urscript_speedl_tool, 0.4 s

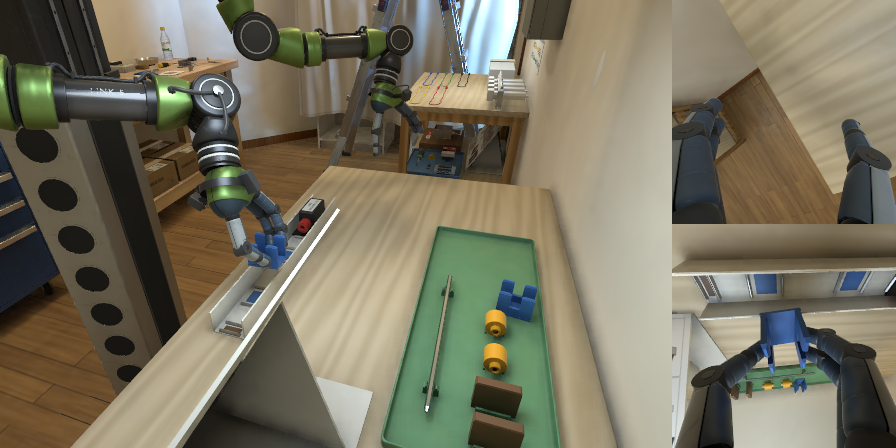R -115 357 538, 41 91 -2, 22 -8 97, 31, tips 0 -24 144, 12 24 147, -12 25 146. L 156 349 1046, 30 95 -7, -80 21 -56, 126, tips 0 75 145, 12 -74 147, -12 -74 147. Base. Camera 454, -1 50 86, 100 2 0

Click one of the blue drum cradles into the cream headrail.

speedl(in_tool([0.044, -0.021, 0.031, 0.03, -0.03, 0.13]), a=5) # right
rq_move(221) # right
set_thumb([0.000, 0.000, 0.000]) # right
set_index([0.000, -0.002, -0.002]) # right
set_middle([0.000, 0.000, 0.000]) # right
speedl(in_tool([0.001, 0.000, 0.000, 0.00, 0.00, 0.00]), a=5) # left
rq_move(0) # left
set_thumb([0.000, 0.000, 0.000]) # left
set_index([0.000, 0.000, 0.000]) # left
set_middle([0.000, 0.000, 0.000]) # left
set_base([0.000, 0.000, 0.000])
